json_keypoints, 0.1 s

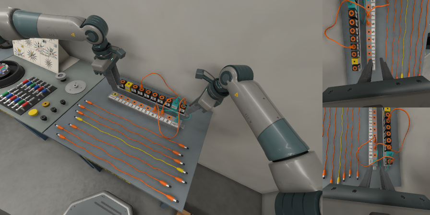R 686 -238 179, 12 34 -93, 99 -15 7, 27. L 641 119 185, 7 -8 -99, -99 -15 -6, 27. Base. Camera 263 -250 682, 58 20 -79, 42 -90 8
{"right": {"points": [671.9, -279.0, 291.0, 662.8, -234.6, 177.4, 709.4, -241.8, 180.7]}, "left": {"points": [632.6, 128.8, 303.9, 617.9, 115.5, 183.2, 664.2, 122.5, 186.0]}, "base": [0.0, 0.0, 0.000]}

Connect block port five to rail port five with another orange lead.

{"right": {"points": [650.1, -263.1, 292.0, 637.2, -244.5, 171.8, 684.0, -250.1, 175.2]}, "left": {"points": [621.3, 154.3, 298.0, 603.3, 163.5, 177.4, 649.8, 169.1, 180.0]}, "base": [0.1, -0.2, 0.000]}
